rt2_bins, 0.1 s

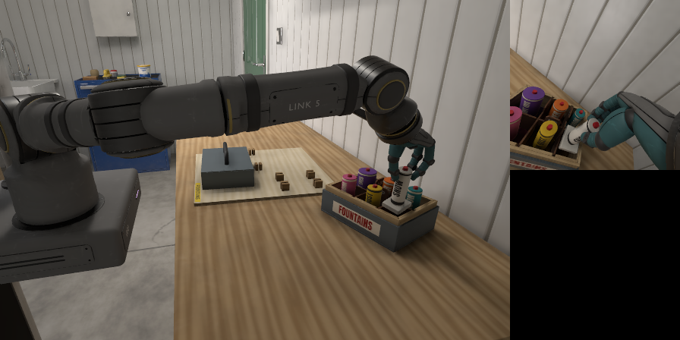R 678 -141 147, 10 23 -97, 99 5 12, 18, tips 12 22 104, 18 53 106, 4 54 105. Base. Camera 303 -577 370, 20 90 -39, 97 -23 -1

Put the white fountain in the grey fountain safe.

0 128 127 128 128 128 128 245 128 128 128 128 128 128 128 128 128 128 128 128
